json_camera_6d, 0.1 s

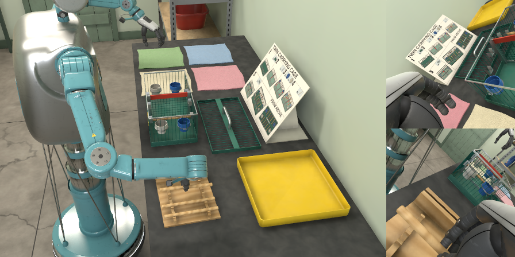R -28 203 1373, 0 77 64, -21 -63 75, 6, tips 15 36 124, 21 58 125, 4 57 126. L -195 -414 1898, 9 81 58, -94 -12 31, 56, tips 15 -12 125, 21 -82 126, 4 -82 126. Base. Camera 1855, -1 -80 -60
{"right": {"position": [-0.028, 0.203, 1.373], "rotation": [-0.978, 0.131, -0.161, -0.207, -0.628, 0.750], "gripper": 0.006, "thumb": [0.015, 0.036, 0.124], "index": [0.021, 0.058, 0.125], "middle": [0.004, 0.057, 0.126]}, "left": {"position": [-0.195, -0.414, 1.898], "rotation": [-0.318, 0.574, -0.755, -0.944, -0.119, 0.308], "gripper": 0.056, "thumb": [0.015, -0.012, 0.125], "index": [0.021, -0.082, 0.126], "middle": [0.004, -0.082, 0.126]}, "base": [0.000, 0.000, 0.000]}

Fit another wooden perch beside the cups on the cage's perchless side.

{"right": {"position": [-0.029, 0.161, 1.351], "rotation": [-0.978, 0.130, -0.162, -0.208, -0.630, 0.748], "gripper": 0.000, "thumb": [0.017, 0.054, 0.118], "index": [0.020, 0.047, 0.121], "middle": [0.004, 0.050, 0.122]}, "left": {"position": [-0.195, -0.414, 1.898], "rotation": [-0.318, 0.574, -0.755, -0.944, -0.119, 0.308], "gripper": 0.055, "thumb": [0.015, -0.012, 0.125], "index": [0.021, -0.082, 0.126], "middle": [0.004, -0.082, 0.126]}, "base": [0.000, 0.000, 0.000]}
